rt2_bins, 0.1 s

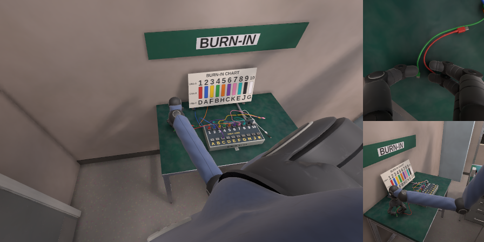R 715 -430 10, 1 -5 -100, -93 -36 1, 22, tips 0 -23 159, 15 21 160, -15 22 160. Base. Head -35 50. Camera 119 -50 952, 52 -36 -77, -57 -82 0

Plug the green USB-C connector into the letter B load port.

0 130 130 129 129 129 135 228 128 129 127 128 127 128 128 127 128 128 128 128 128 128
